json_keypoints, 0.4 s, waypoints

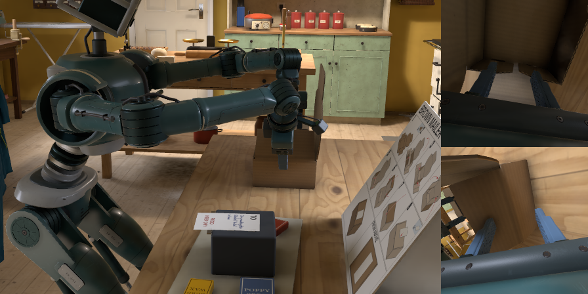R 535 -126 102, -2 64 -76, 3 -76 -64, 65. L 520 127 81, 4 -13 -99, -100 -3 -3, 56. Base. Camera 645 -1493 500, -18 94 -27, 98 19 1
{"right": {"points": [537.6, -203.1, 193.3, 534.0, -93.2, 129.1, 536.9, -158.4, 74.1]}, "left": {"points": [516.0, 143.1, 199.5, 482.2, 126.4, 79.4, 558.4, 128.4, 81.9]}, "base": [0.0, 0.0, 0.000]}

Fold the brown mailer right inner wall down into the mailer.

{"right": {"points": [536.7, -147.1, 182.0, 529.8, -45.8, 105.0, 535.9, -117.0, 58.2]}, "left": {"points": [517.2, 143.0, 189.7, 481.6, 127.1, 69.9, 558.6, 129.0, 71.5]}, "base": [-0.2, -0.2, 0.000]}
